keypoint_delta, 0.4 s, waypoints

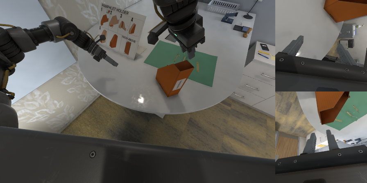R 180 236 321, 51 84 19, -35 0 94, 30. L -137 434 475, 76 61 -22, 31 -63 -71, 95. Base. Head 6 57. Camera 1619, 0 84 54, 100 0 0

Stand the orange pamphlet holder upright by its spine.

R500499501499499499499499500 L500500500 B500500500 E501500
